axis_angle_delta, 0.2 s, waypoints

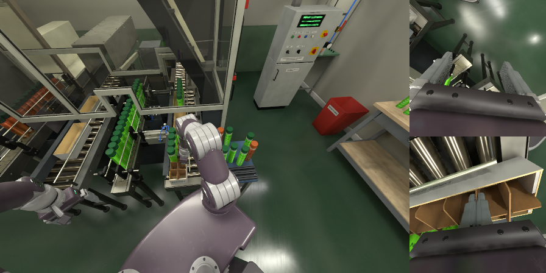R 427 -269 152, 12 13 -98, -70 72 1, 5. L 411 214 441, 0 0 -100, 0 100 0, 94. Base. Head -45 52. Camera -4 -53 1040, 43 -44 -79, -71 -71 0

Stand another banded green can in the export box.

right position: 0.3 -0.2 0.0; rotation: 0.09 -0.07 0.99 4.0; gripper: 0.7
left position: 0.0 0.0 0.0
base: 0.0 0.0 0.0
